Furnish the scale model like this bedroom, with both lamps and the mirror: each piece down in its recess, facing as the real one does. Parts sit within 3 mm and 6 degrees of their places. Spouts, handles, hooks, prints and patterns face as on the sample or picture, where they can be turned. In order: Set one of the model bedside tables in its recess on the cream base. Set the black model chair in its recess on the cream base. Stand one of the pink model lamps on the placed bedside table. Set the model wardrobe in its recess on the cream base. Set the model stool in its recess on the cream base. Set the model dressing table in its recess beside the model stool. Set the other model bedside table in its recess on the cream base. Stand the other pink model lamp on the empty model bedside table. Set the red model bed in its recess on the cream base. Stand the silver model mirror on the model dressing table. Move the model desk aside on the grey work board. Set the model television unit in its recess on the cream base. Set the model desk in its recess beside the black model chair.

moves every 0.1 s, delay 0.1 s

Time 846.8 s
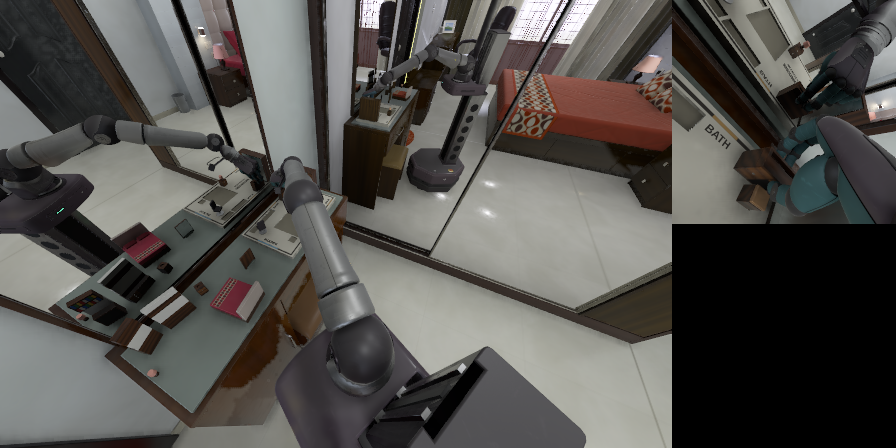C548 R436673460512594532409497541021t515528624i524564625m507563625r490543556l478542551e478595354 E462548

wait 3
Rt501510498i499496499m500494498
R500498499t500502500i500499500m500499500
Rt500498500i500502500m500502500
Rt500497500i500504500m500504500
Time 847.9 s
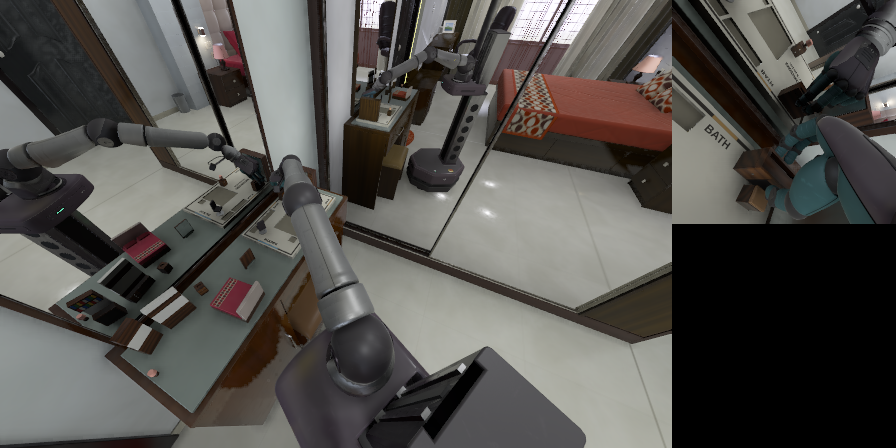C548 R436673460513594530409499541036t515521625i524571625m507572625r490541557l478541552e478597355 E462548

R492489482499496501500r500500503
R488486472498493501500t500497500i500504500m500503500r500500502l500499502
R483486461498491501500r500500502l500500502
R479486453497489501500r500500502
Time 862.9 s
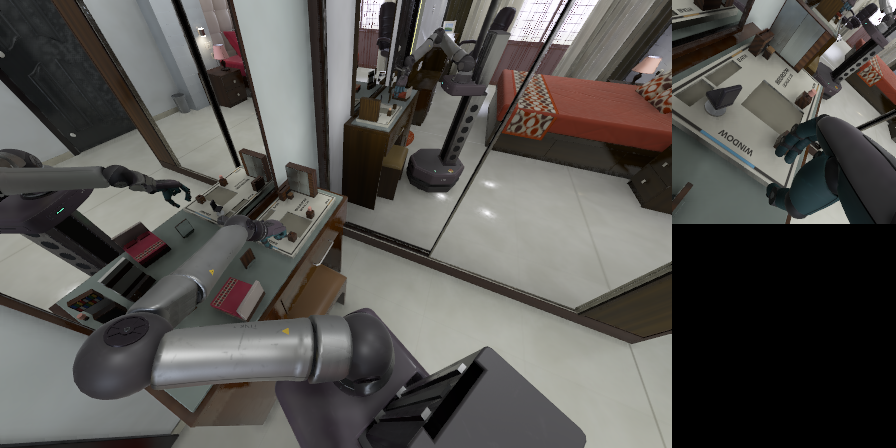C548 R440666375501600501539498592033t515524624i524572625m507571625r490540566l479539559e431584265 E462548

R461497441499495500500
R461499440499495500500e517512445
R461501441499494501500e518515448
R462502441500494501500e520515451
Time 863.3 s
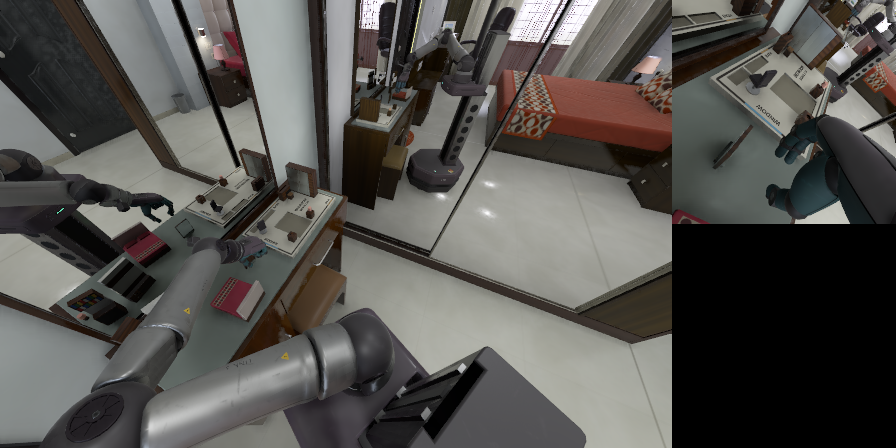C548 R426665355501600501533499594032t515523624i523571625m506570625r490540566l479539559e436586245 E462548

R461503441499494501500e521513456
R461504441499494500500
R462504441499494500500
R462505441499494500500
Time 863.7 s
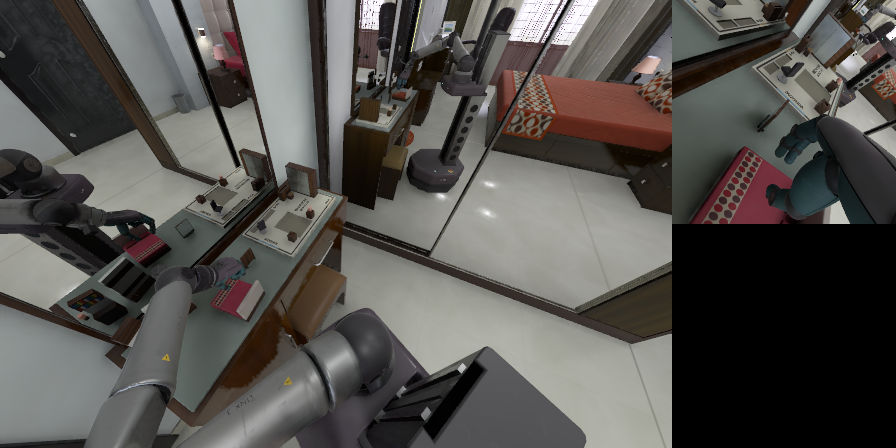C548 R412667335500600501527499596032t515523624i523571625m506570625r490540566l479539559e443591229 E462548

R462505441499495500500
R461506441500495500500e516516476
R461507441500495500500e514518479
R461508441499495501500e511519483
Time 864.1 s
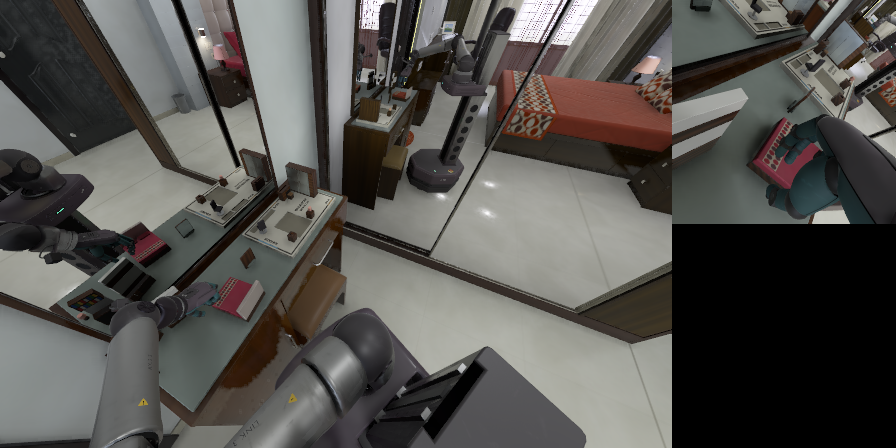C548 R399668315500600501521499598032t515523624i523571625m506570625r490540566l479539559e449595219 E462548

R461508442499495501500
R462509445499496501500
R463509447499496500500
R467510452499497500500
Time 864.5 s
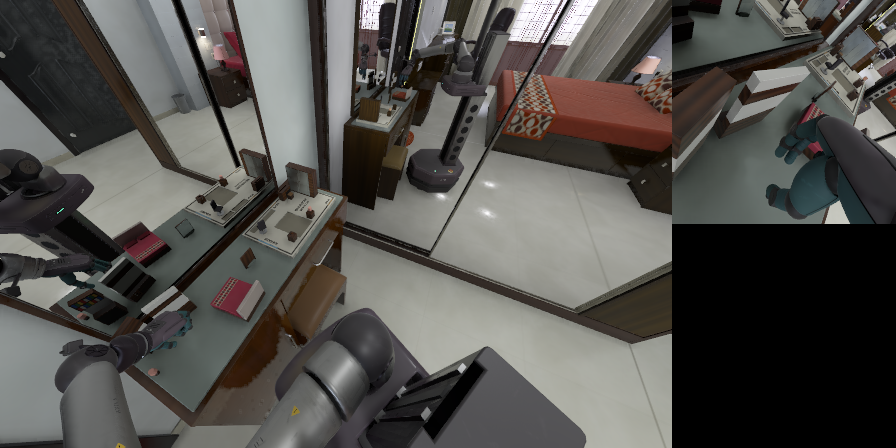C548 R385671295500600501515500599032t515523624i523571625m506570625r490540566l479539559e453601214 E462548

R471511458500497500500
R477510469e496516501
R483509479500498500500
R490506489
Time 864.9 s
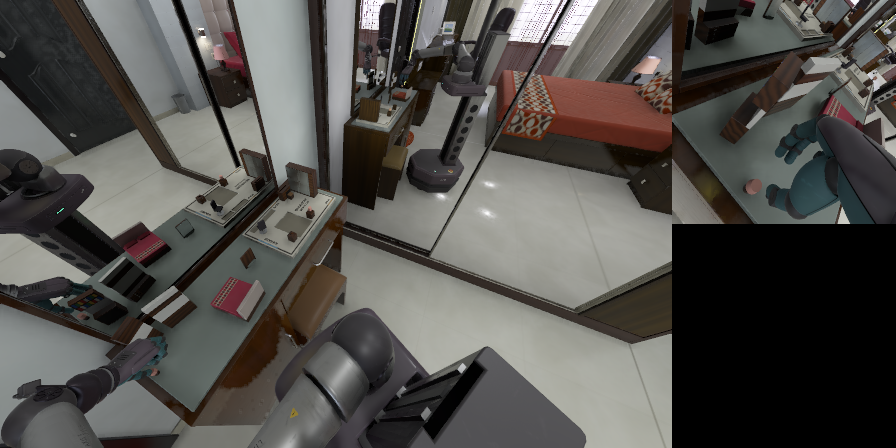C548 R374675280500600501512499599032t515523624i523571625m506570625r490540566l479539559e452606214 E462548

R496503495
hold
hold
hold
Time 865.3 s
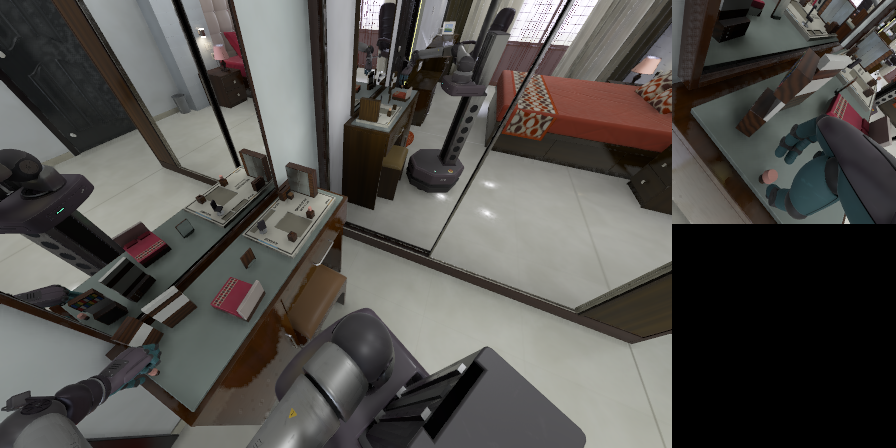C548 R371677277500600500511500599032t515523624i523571625m506570625r490540566l479539559e451608214 E462548

R501503500
R501507500499500501500
R501511500
R501511501t500504500i500496500m500495500
R501509501
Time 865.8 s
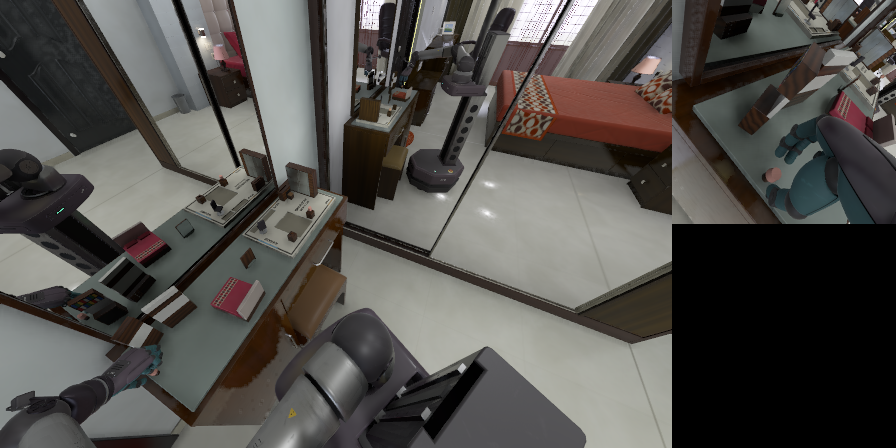C548 R371680277499600500511500599032t515523624i523571625m506570625r490540566l479539559e451608214 E462548

R501507500t500504500i500496500m500495500
R501504500t500504500i500496500m500495500
R501503500t500504500i500496500m500495500
Rt500504500i500496500m500495500
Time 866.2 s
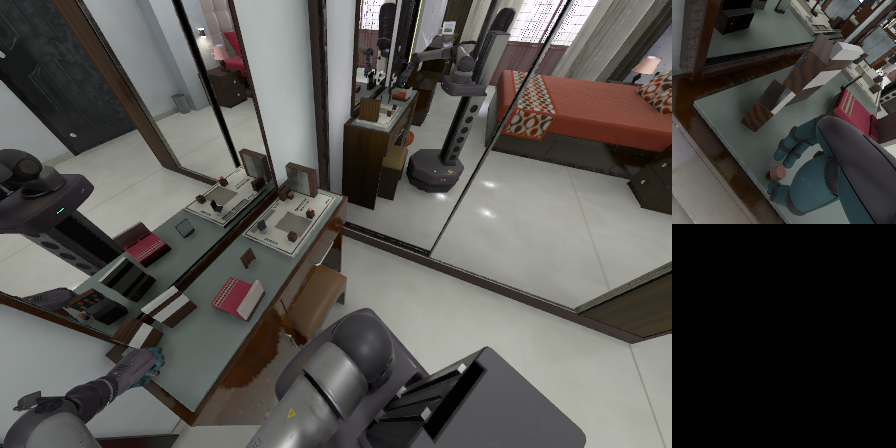C548 R371682277499600500511501599021t515528624i524565625m506563625r490540566l479539559e451610214 E462548

Rt500504500i500496500m500495500
R501500500t500504500i500496500m500495500
Rt500504500i500495500m500495500
Rt500499500i500495500m500500499
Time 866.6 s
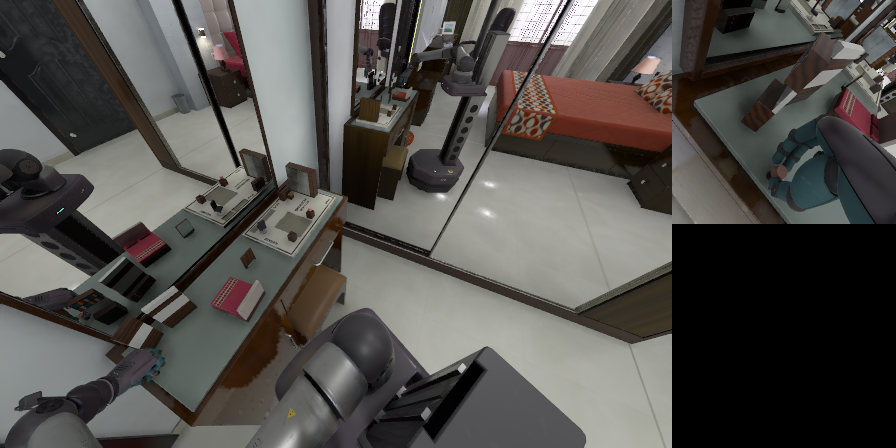C548 R371682277499600500511501599012t515532625i524560625m506558626r490540566l479539559e451610215 E462548

R501499500i500495500m500501499
R501496500i500495500
R501492500t500506499i500499500m500498500
R501484501t501511498i499499499m500495499r500501498l500500498
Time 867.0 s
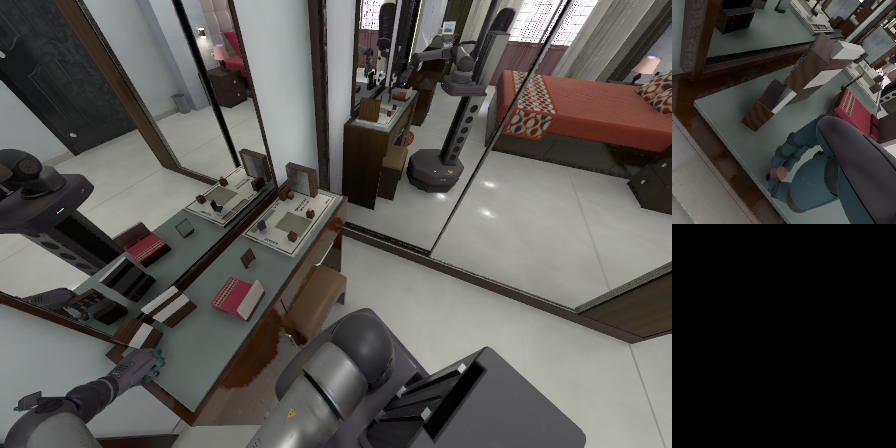C548 R371682277499600499511501599012t515530625i524555626m506559625r490540566l479539559e451610214 E462548

R501480501t501509498i499500499m500496499r500500497
R501483501i499497498l501500497
Rt500507498i499496498m499495498r500500497
Ri499495498r500500497l501501498
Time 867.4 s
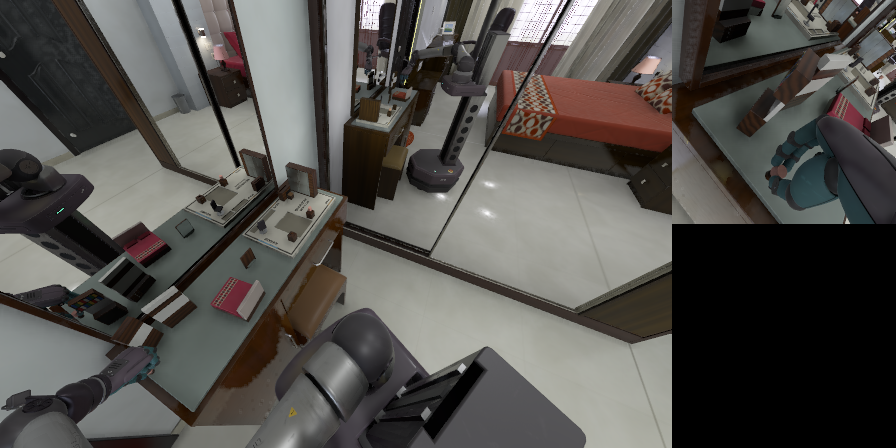C548 R371676277499600499511501599009t516533624i524557625m507558626r490540563l479539557e451607214 E462548

Rt500508498i499496499r500500497l500500498
Rr500500497l500500498
hold
R504498504500501500500r500501497l500501498
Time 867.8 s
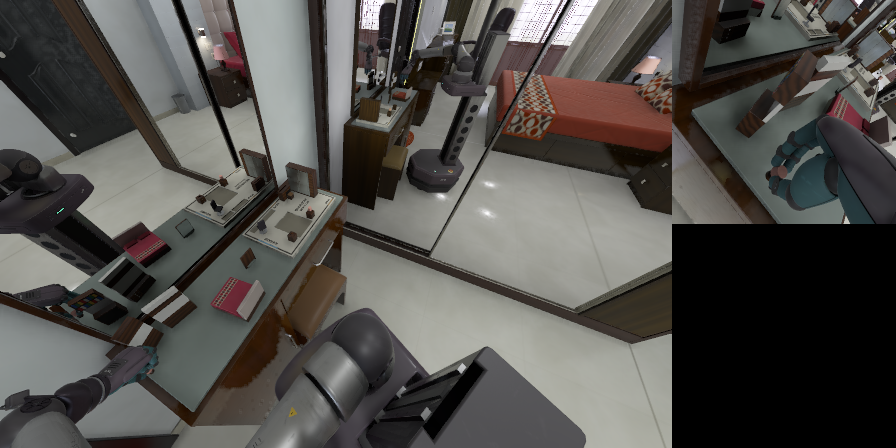C548 R371676277499600500511501599009t516533624i523557625m506558625r491540560l479539554e452606214 E462548

R508495510500503500500
R515492521501505500500e501497500
R523489532501508501500r499501499l500501499e499498501
R530489542501511501500
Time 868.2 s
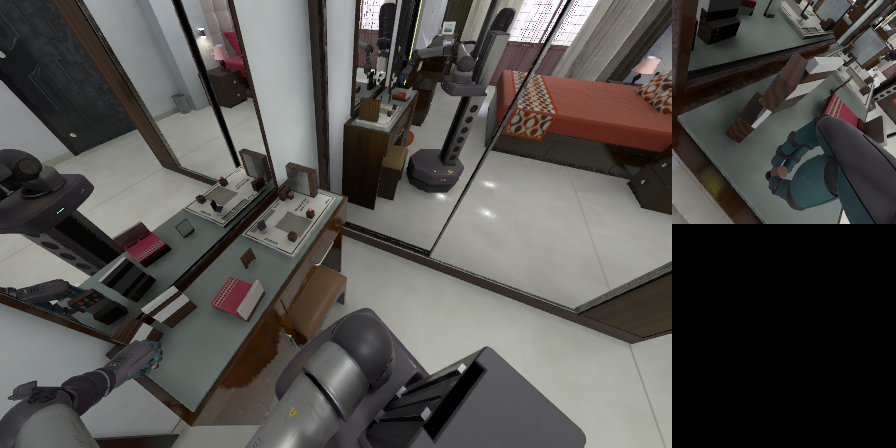C548 R374675281499600500514500599009t516533624i523557625m506558625r491541558l479540553e452605215 E462548

R536488549501514501500
R539489554502516501500r500501499
R541489557502518501500e490496511
R542489558502520501500e486498515
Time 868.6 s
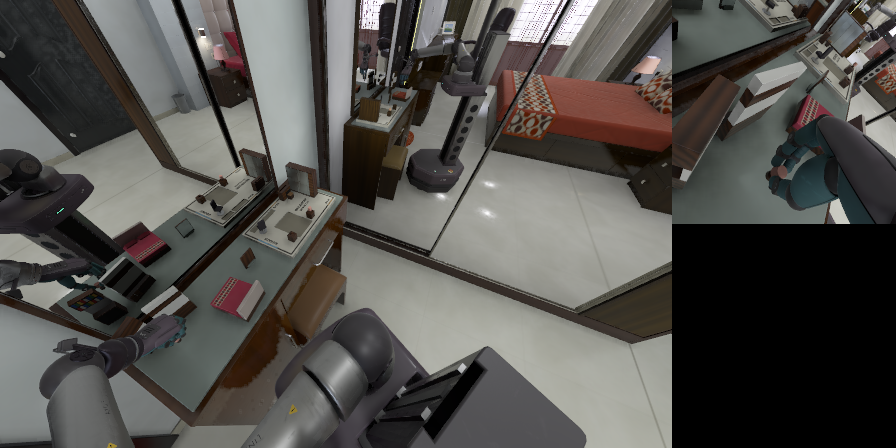C548 R386671298498600502530499595009t516533624i523557625m506558625r490542557l478541552e451603216 E462548

R542490558502521501500e483501518
R542491558503522501500
R542491558503523501500
R542492557503524500500
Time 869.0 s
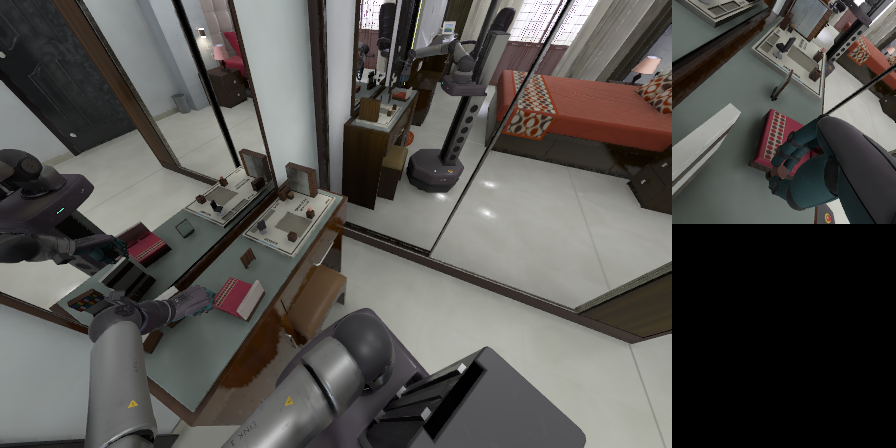C548 R400668318497600505553497585009t516533624i523557625m506558625r490542556l478541552e445602222 E462548

R542492557503524500500e475505535
R542493558503524500500t499507498e475506538
R542493558503524500500e474508544
R542494558503524500500e475507548
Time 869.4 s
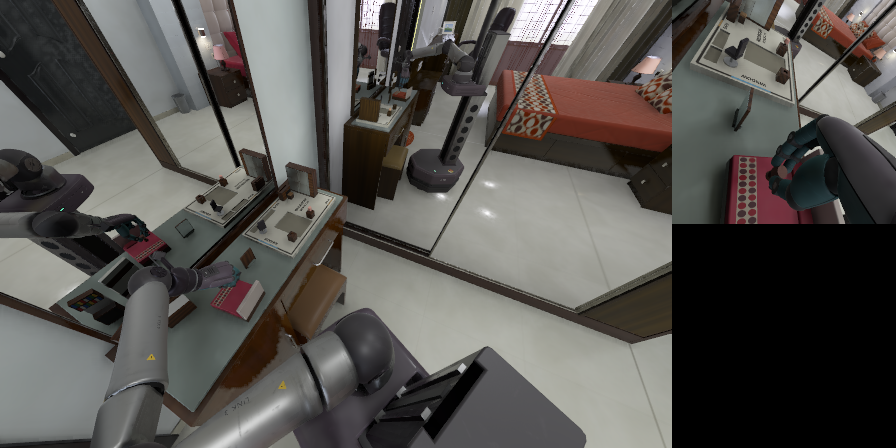C548 R414665338499600508575495566009t515533624i523557625m506558625r490542556l478541552e437603233 E462548

R541494558503524500500e477508550
R541495558503523499500
R542496557503522499500
R542497558503521499500
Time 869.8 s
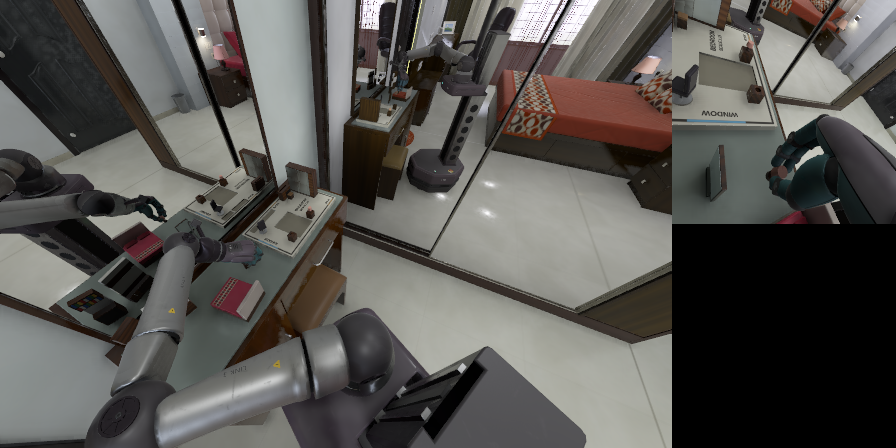C548 R428664357502599512590493543009t515533624i523556625m506558625r490542556l478541552e429605250 E462548

R542499558503520500500e489507562
R541501557503518500500e492511565
R540503554502516499500e497510562
R536505549502514499500e500511560
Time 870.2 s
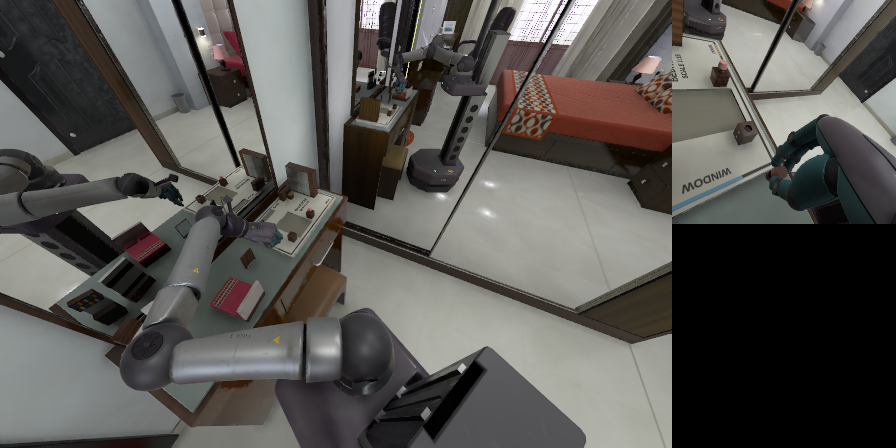C548 R442664377506599514597491521009t515533624i523556625m506558625r490542556l478541552e425608271 E462548

R531508543501511499500e503510552
R524509533501509500500e504509540
R517511521e503510526
R510508511501503500500e502506513
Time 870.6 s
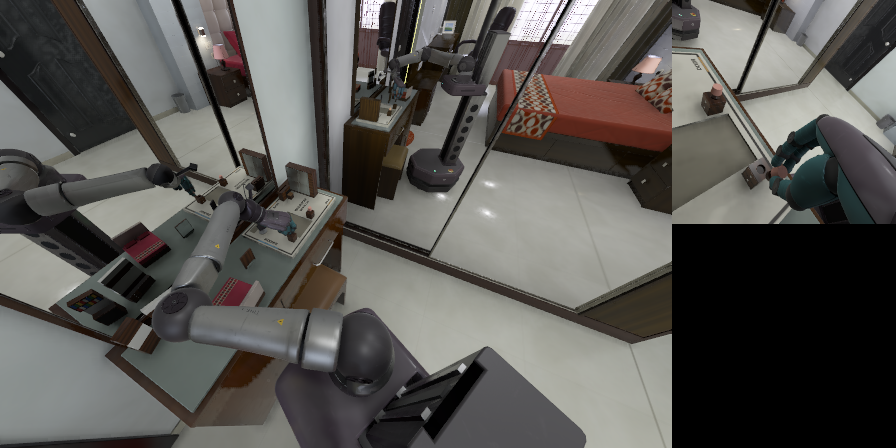C548 R451666391509599514599490507009t515533624i523556625m506558625r490542556l478541552e425611289 E462548

Re501503506
R502502502
hold
hold
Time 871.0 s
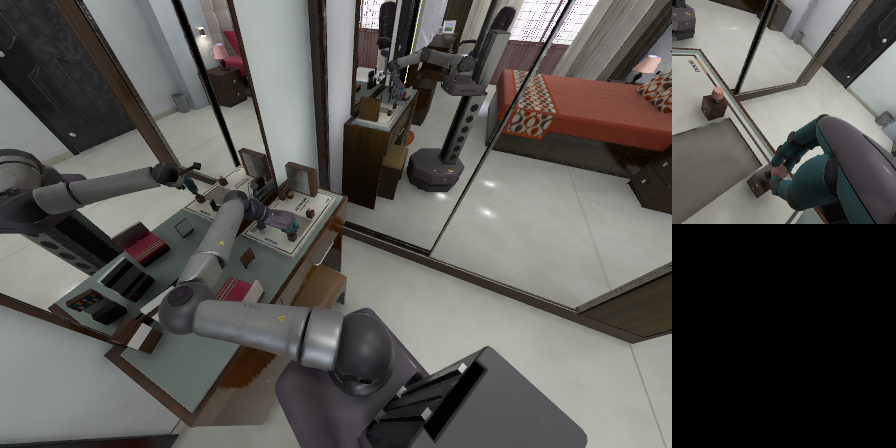C548 R453667393510599514599490506009t515533624i523556625m506558625r490542556l478541552e426611293 E462548

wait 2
R502501499501500500500
R503503499502500500500i500497499m500495497
R503504499
R502504499
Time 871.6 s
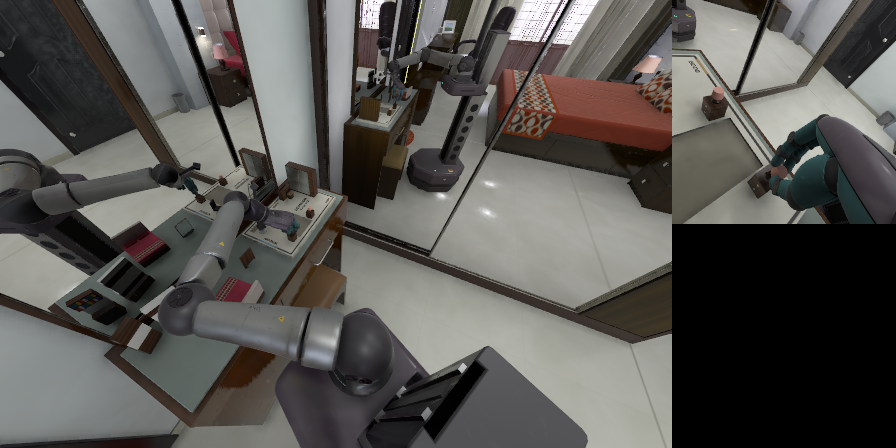C548 R453668393510598515599489506009t515533624i523556625m506558625r490542556l478541552e425612293 E462548

hold
R501501499
R501499500499500501500
R502499501496500501500
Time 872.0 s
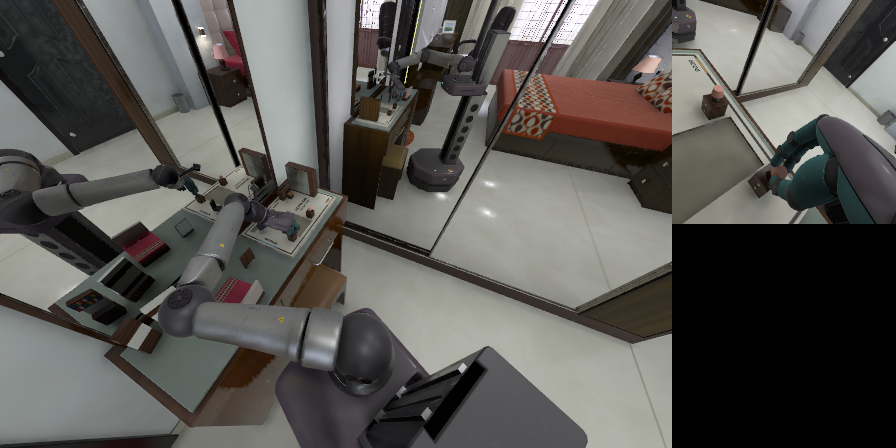C548 R453669393510598516599489506009t515533624i524556625m506558625r490542556l478541552e425613292 E462548

R502500503493500502500
R503502504490500503500
R502503504489500504500
R503503504489500504500
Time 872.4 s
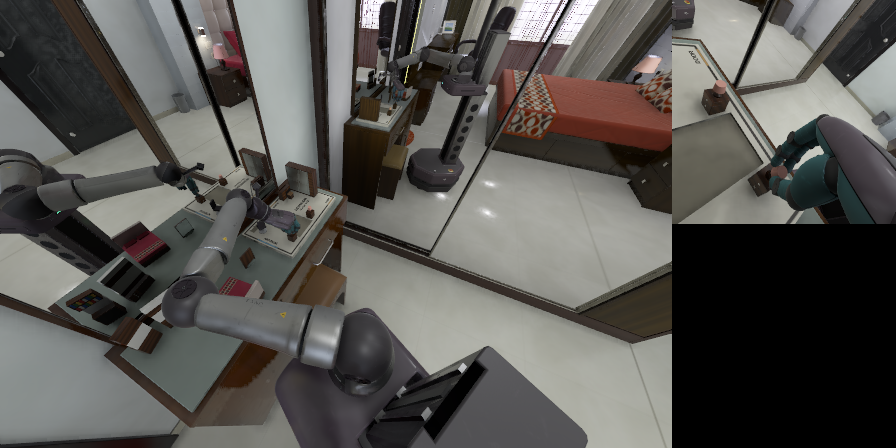C548 R454670393507599507599492506009t515533624i524556625m506558625r490542556l478541552e426611296 E462548

R503502504490500503500
R502501504491500503500
hold
hold
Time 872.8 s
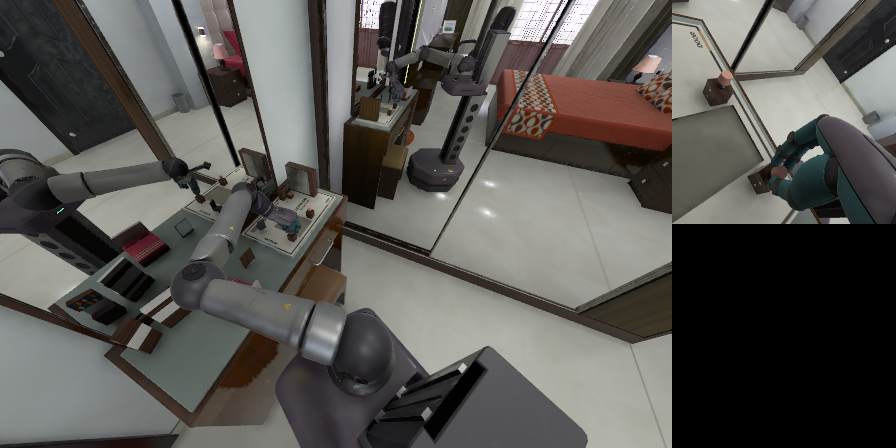C548 R454670394504600496600497507009t515533624i524556625m506558625r490542556l478541552e428608303 E462548

hold
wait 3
R502501500
hold
hold
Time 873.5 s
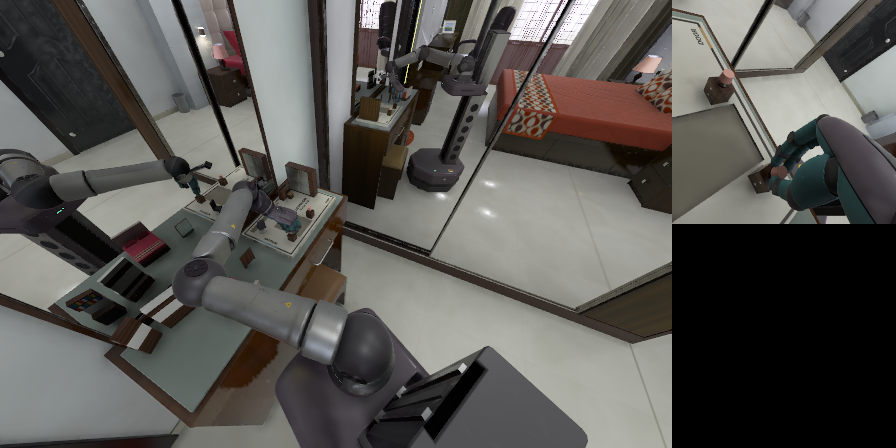C548 R454670394503600495600497507009t515533624i524556625m506558625r490542556l478541552e429607305 E462548

Rt501508498i499496499l500500499
Rt501509497m500494498
Rt501511497i499496498r500501499
Ri499495498l500501500
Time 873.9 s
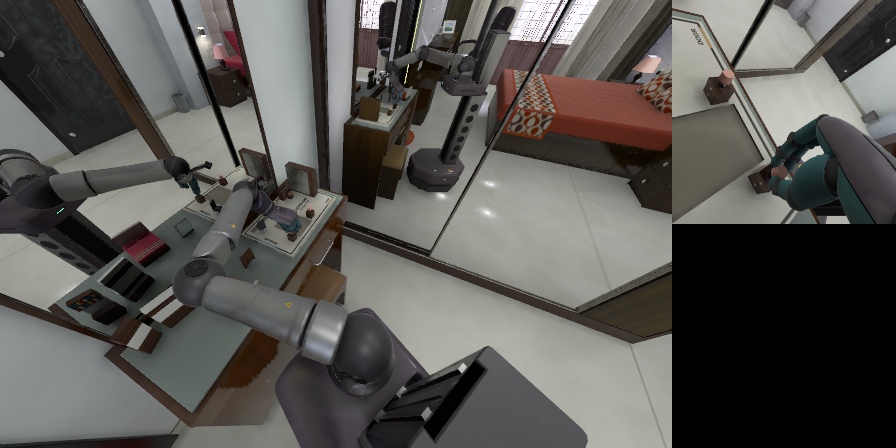C548 R454671394503600495600497507008t515533624i524556625m506558625r490542556l478541551e429607305 E462548

Rt501506499i499498499m500497499
R501500500t500499500i500500501m500500499r500499500l500500501
R501499500t500498500i500502500m500502500l500499500
Rt500496500i500504500m500504500
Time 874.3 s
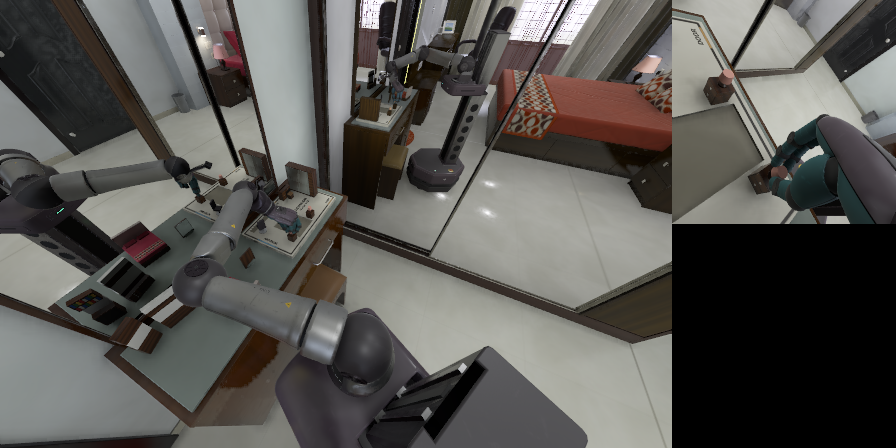C548 R454671394503600495600497507010t515532625i524557626m506558625r490542556l478542551e429607305 E462548

Rt500491500i501513500m500510500r500499502l500500501
Rt500493500i500512500r500499504l500500502
R501498497t500497500i500507500m500506500l501498505
R502496494500501501500r500499506l501499503
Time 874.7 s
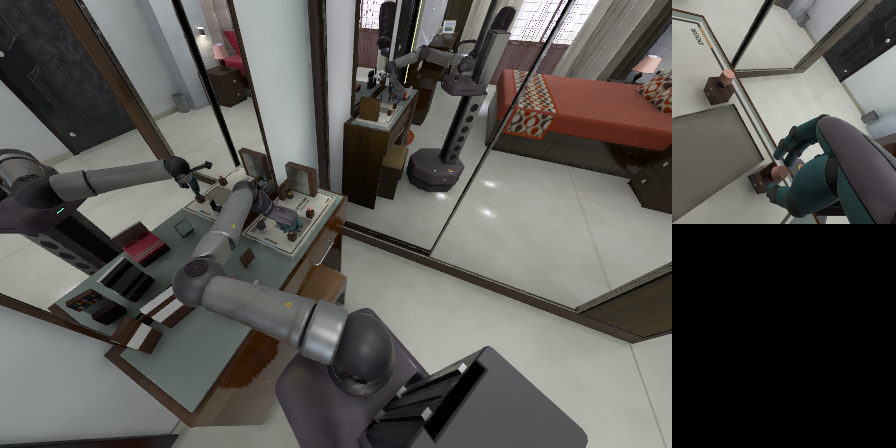C548 R454671394503600495600497507028t515524625i524568625m506568625r490541559l477541553e429607305 E462548

R501494486500502502500l501498504e496498488
R499492477500504503500r500500504l501499503e495493482
R496490465501506505500t500499500i500501500m500501501r500500502e493490471
R492490455501507506500r500500502l500500502e493485461
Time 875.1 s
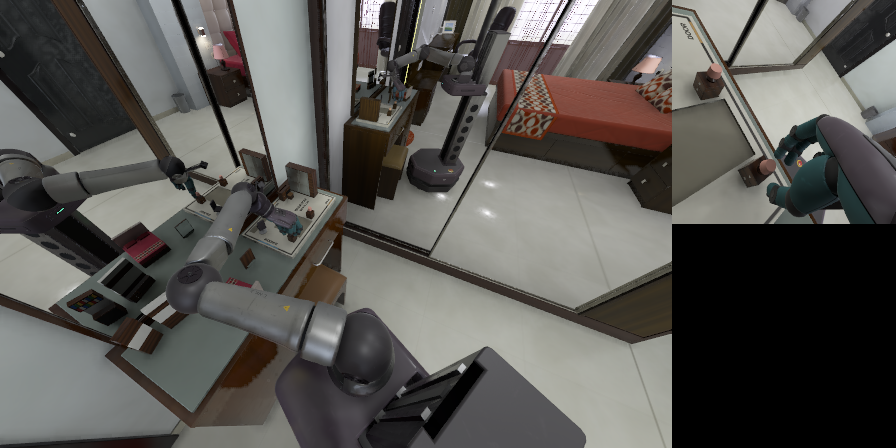C548 R453669389501600495600500504028t515525625i524568625m506568625r490540564l479539558e428607301 E462548

R489488447501509507500m500501500
R487488441501510508500
R485488437501511509500
R483488435502511509500e503480441
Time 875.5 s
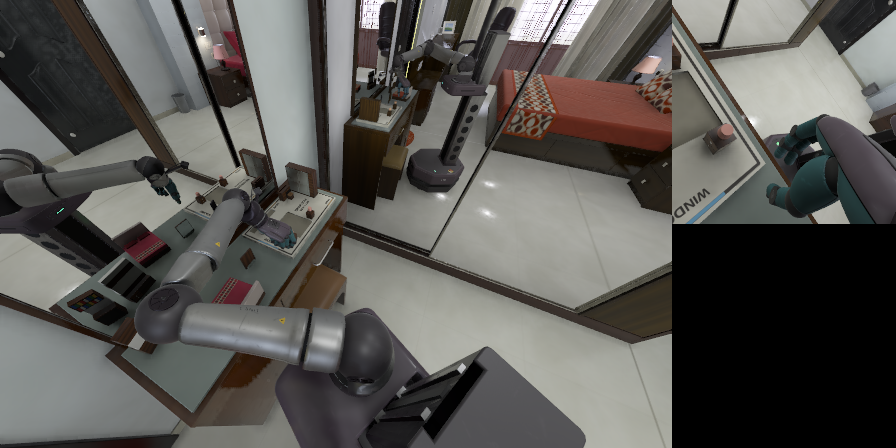C548 R449666371491600497599508494030t515524625i524569625m506569625r490540566l478539559e426600286 E462548

R481488434502511510500e507481439
R480489433503511509500e511483438
R480490435502511509500e514485439
R480491438503510508500e517488441
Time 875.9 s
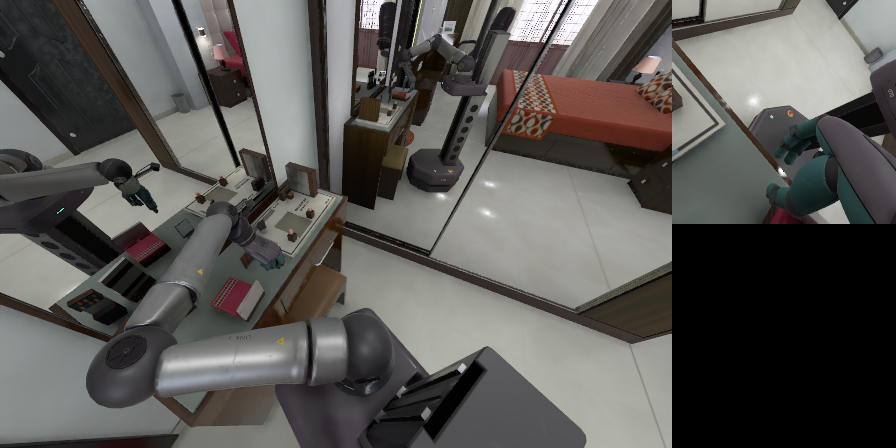C548 R441662349480598502596520481030t515524625i524569625m506569625r490540566l478539559e428593266 E462548

R481493444502509508500e518492447
R482494450502509507500
R485497459502507506500
R488498470502505504500
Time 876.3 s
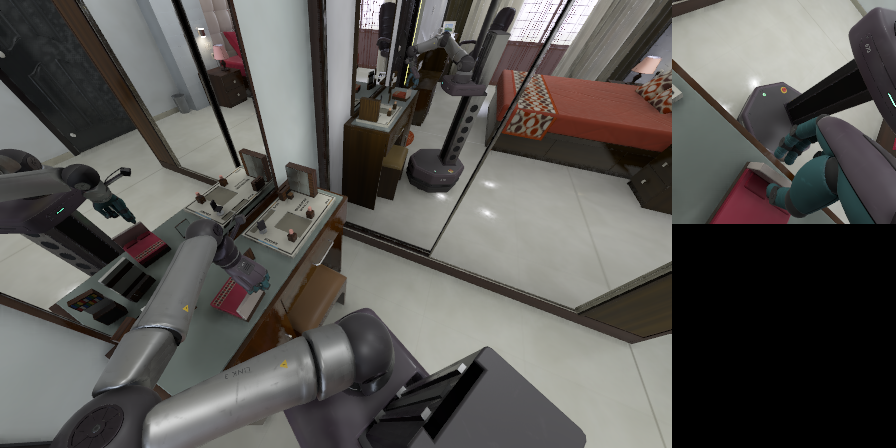C548 R434659331472596508591529472030t515524625i524569625m506569625r490540566l478539559e434590247 E462548

R491500481501503503500
hold
R499500496
hold
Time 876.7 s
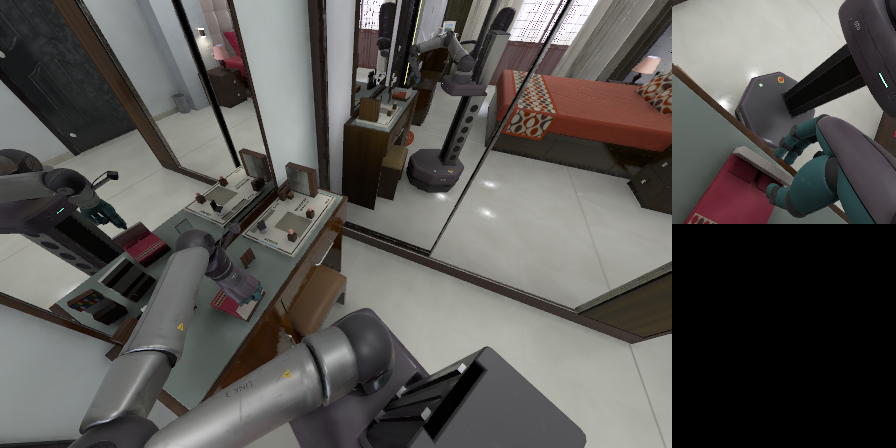C548 R431659324470595511589532469030t515524625i524569625m506569625r490540566l478539559e437589239 E462548

hold
hold
R501506501
R501513501
R501518501
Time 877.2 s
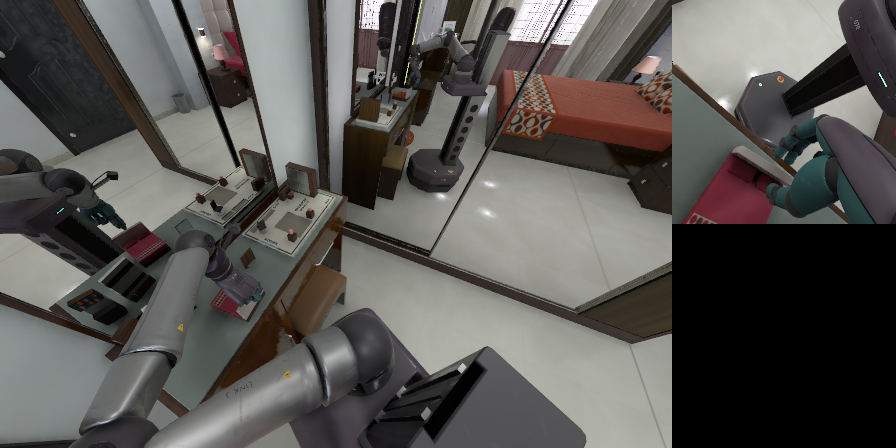C548 R431660324470595511589532469030t515524625i524569625m506569625r490540566l478539559e437589239 E462548

R501518500t500506500i500495500m500495500
R501515500
R501511500t500506500i500495500e497509501
R502507500t500505500i500495500m500495500
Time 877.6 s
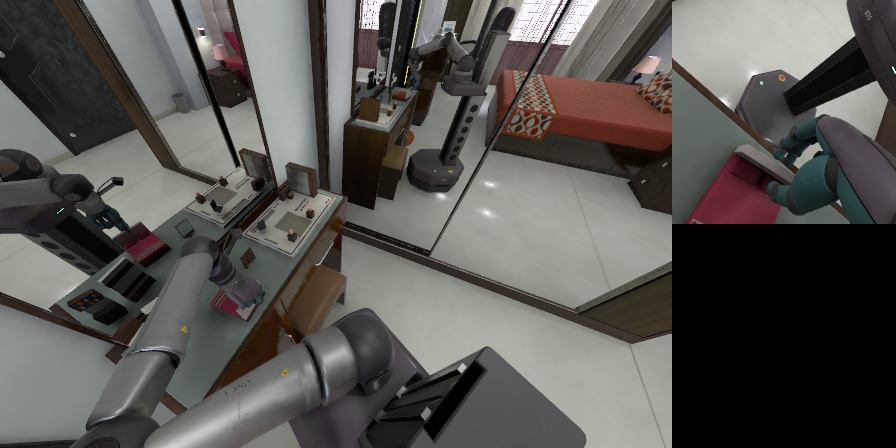C548 R431666324470595511589532469022t515528625i524566625m506566625r490540566l478539559e436592240 E462548

R502505500t500505500i500495500
Rt500505500i500495500m500495500
Rt500505500m500495500
R501501500t500501500i500501500m500495500
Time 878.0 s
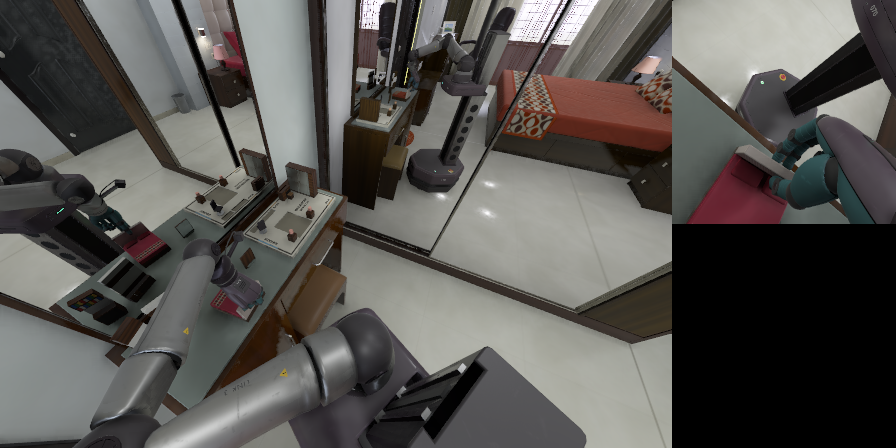C548 R431668324470595511589532469012t515534625i524560626m506561625r490540566l478539559e436593240 E462548

Rt501506498i499497499m500499499
Rt502515494i499493497m500496497r500500498l501501498
R501500500500501501500t503524490i498489496m500493495r500500497
Rt502524490i498489496m499491496l501501497
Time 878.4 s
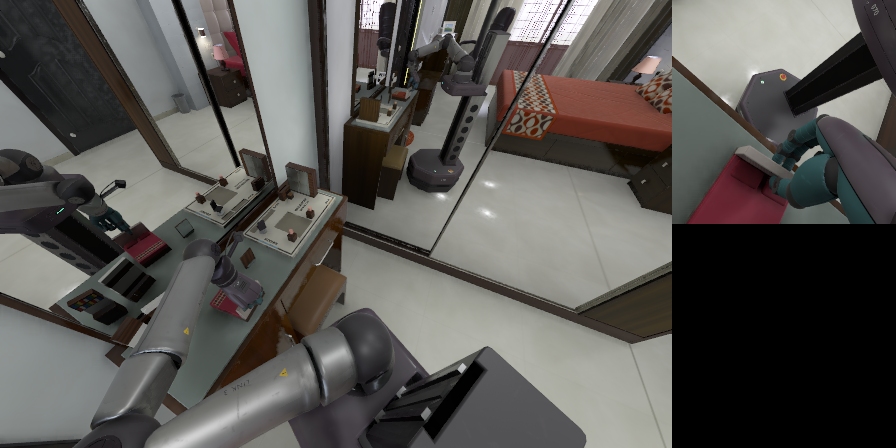C548 R431668324470595511589532469009t515534625i523559625m506559625r490540565l479539559e436593240 E462548

R502498499501500503500t502523491r500500497
R502495499501500503500r500500497l500500498
R502491499501500503500l500500498
R502484500r500500497l500500498
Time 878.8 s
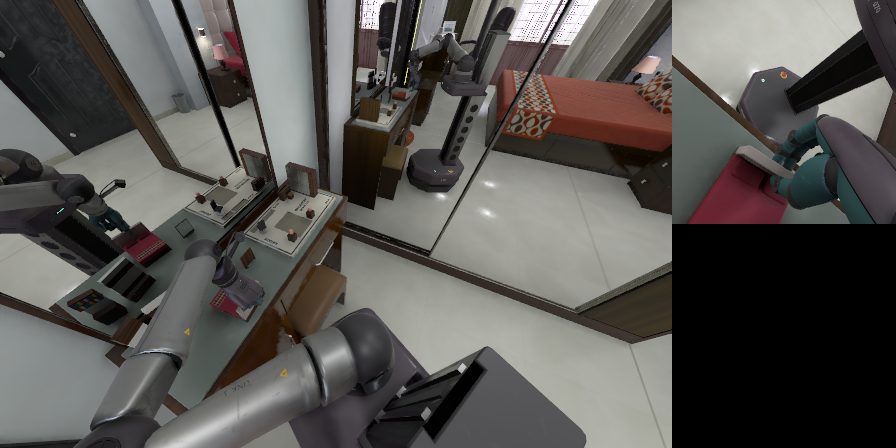C548 R431668324468594511589534468008t515535624i523558625m506559625r490540562l479540556e436593239 E462548

R502479500
R502481500m500491496r500501497l500501498
R501488500
R501494500
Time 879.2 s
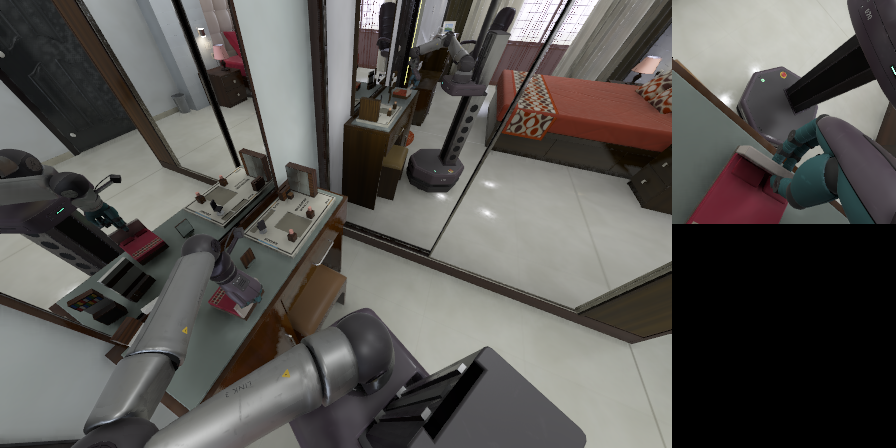C548 R431663324467594512588535468008t515535624i523558625m506559625r491540559l479540553e437590239 E462548

Rr499501499l500501498
hold
hold
R507493504r500501499
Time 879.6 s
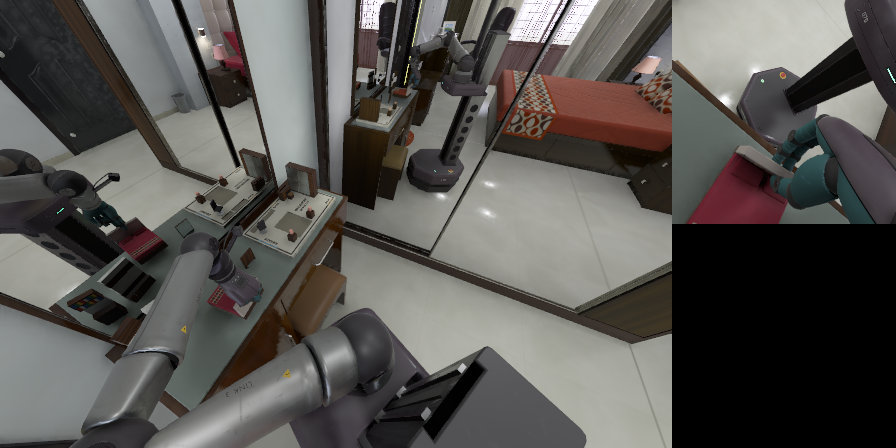C548 R431662324467594512588535469008t515535624i523558625m506559625r490542557l478542551e438589239 E462548

R514488509501501501500e499497505
R524482519501502501500e496495512
R530479527501503500500
R535476536501503500500
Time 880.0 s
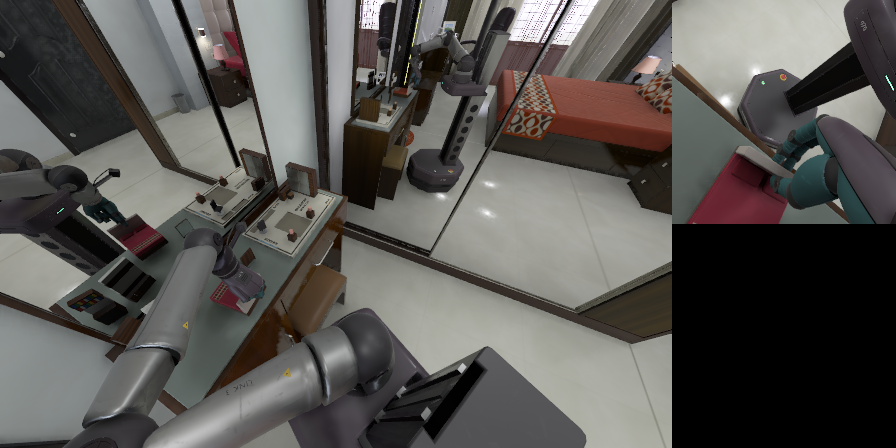C548 R434659327467594512588535468008t515535624i523558625m506559625r490542556l478542551e437588241 E462548

R536473543502504499500
R535472550502504499500
R533473555502504499500e489492553
R531475559502503499500
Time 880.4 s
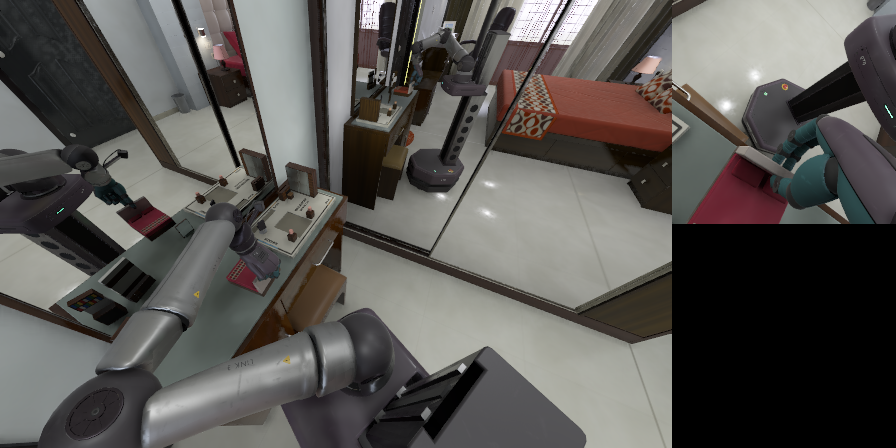C548 R446651341469594515587534465008t515535624i523558625m506559625r490542556l478542551e434584253 E462548

R529476561502503499500
R526477563502503498500
R525479564503504498500
R523483565e502503564
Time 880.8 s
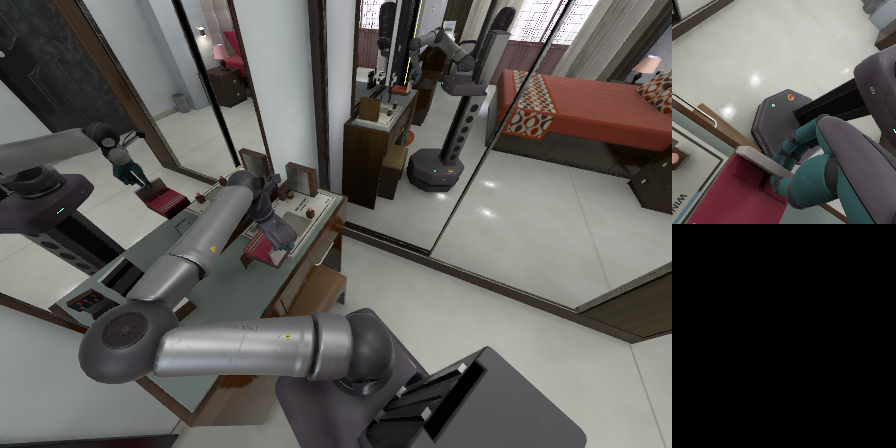C548 R455643361472594517586532462008t515535624i523558625m506559625r490542556l478542551e431581274 E462548

R522486565502503499500e506505565
R520492564502503499500
R518496561502503499500
R515503555502502499500
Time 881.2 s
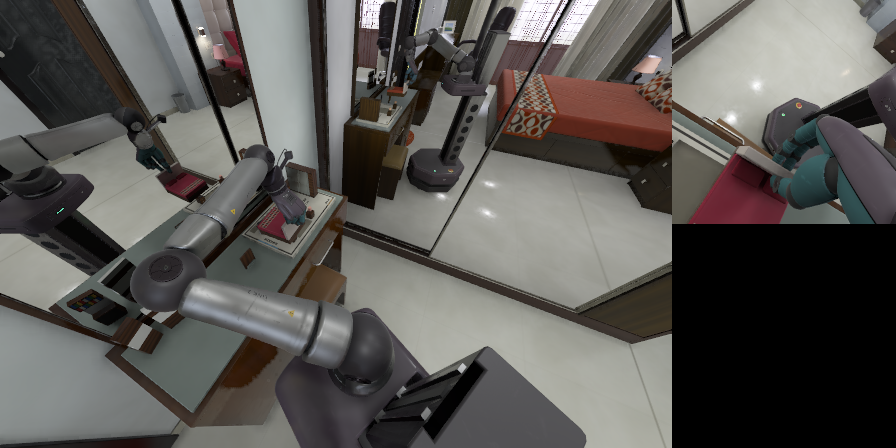C548 R463639384475595519586531459008t515535624i523558625m506559625r490542556l478542551e433583296 E462548

R512510548501501499500
R508520538501501499500
R504528528
R501536516501500499500e499526517
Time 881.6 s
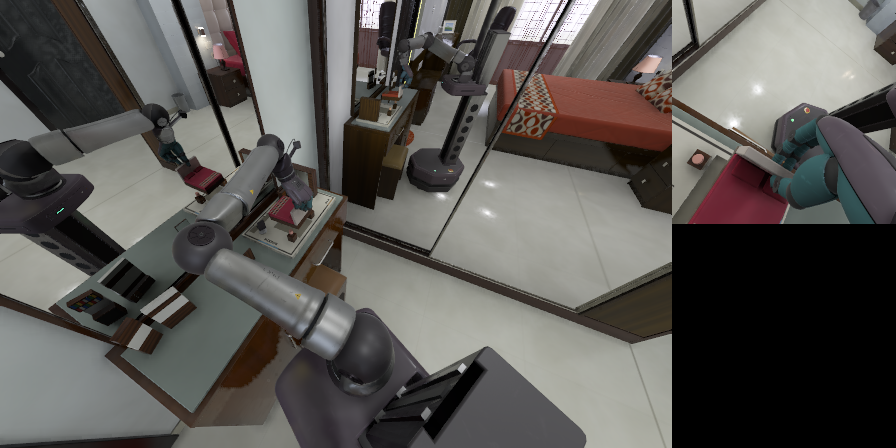C548 R467642401478595520586529457008t515535624i523558625m506559625r490542556l478542551e437587313 E462548

R500538508e496525509
R500533503e496520505
R501522501
R501511500
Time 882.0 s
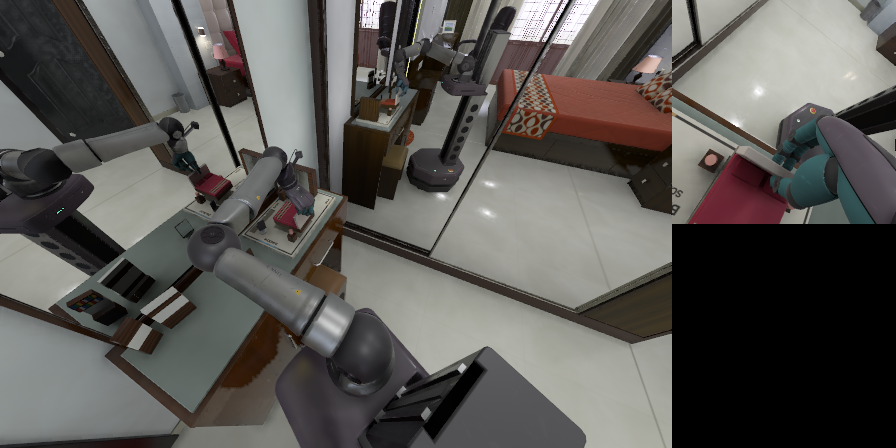C548 R467655406480596521586527458008t515535624i523558625m506559625r490542556l478542551e437595317 E462548

hold
R501500499
hold
hold
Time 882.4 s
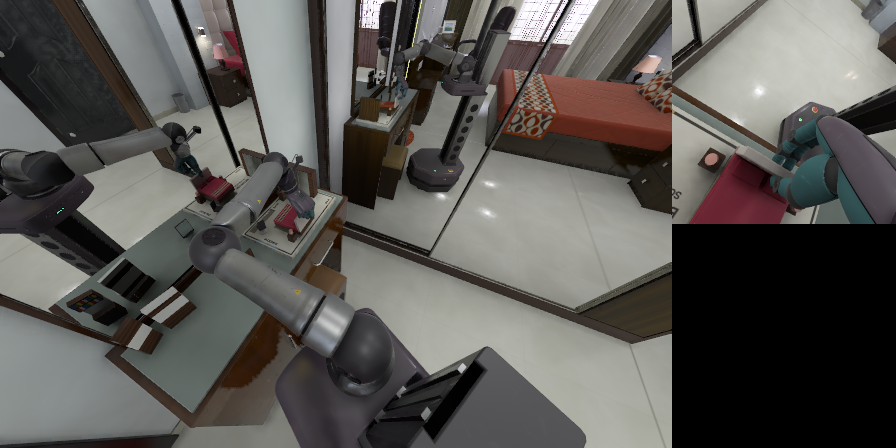C548 R467658406480596521586528458008t515535624i523558625m506559625r490542556l478542551e437596317 E462548

R501498499500501500500
R501498499501502499500
R501499499501502498500
R501501499
R501503499
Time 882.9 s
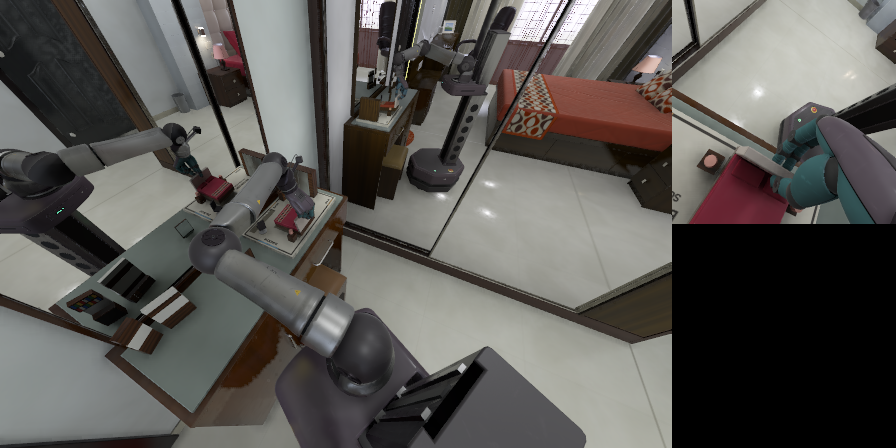C548 R467658406481596521586526456008t515535624i523558625m506559625r490542556l478542551e436597317 E462548

R501505500
R500505500
R500503501500498501500
R499501502500495501500
